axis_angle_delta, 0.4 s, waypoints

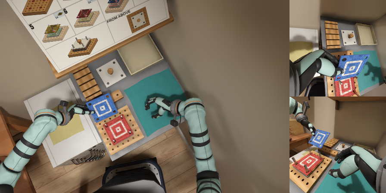R 429 -161 135, -25 59 -77, 92 39 0, 30, tips 13 18 105, 18 60 105, 4 61 105. L 478 80 141, -20 -90 -40, -61 -20 77, 0, tips 12 -32 104, 20 -45 106, 5 -45 105. Base. Camera 275 -95 1147, 22 -5 -97, -19 -98 1

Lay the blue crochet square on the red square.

right position: 0.0 0.0 0.0; gripper: 3.0; thumb: 0.0 0.0 0.0; index: 0.0 0.0 0.0; middle: 0.0 0.0 0.0
left position: -6.2 -2.8 -1.4; rotation: -0.30 0.95 0.00 26.3; thumb: 0.2 -1.7 -0.7; index: -0.2 0.9 -0.3; middle: 0.0 0.6 -0.3
base: 0.0 0.0 0.0
